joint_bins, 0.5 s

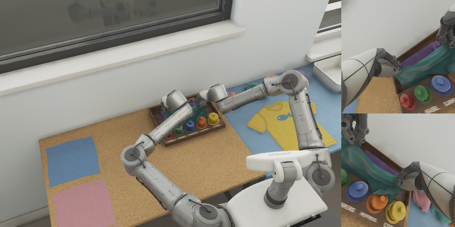R joints 114 42 -121 99 70 -43 93, 751 -80 106, 0 0 -100, 100 1 0, 0, tips 22 70 127, 25 82 135, 6 69 134, -11 74 131. L joints 78 42 -63 95 52 -83 69, 763 99 132, 0 0 -100, -100 -1 0, 0, tips 21 -64 130, 27 -76 136, 6 -82 134, -11 -76 132. Torso joints 562. Base. Camera -299 499 1338, 64 -24 -73, -37 -93 -2

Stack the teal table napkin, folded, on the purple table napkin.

130 127 128 121 135 129 119 0 128 128 128 128 128 128 128 128 128 128 128 128 128 128 128 130 128 127 128 0 128 128 128 128 128 128 128 128 128 128 128 128 128 128 128 128
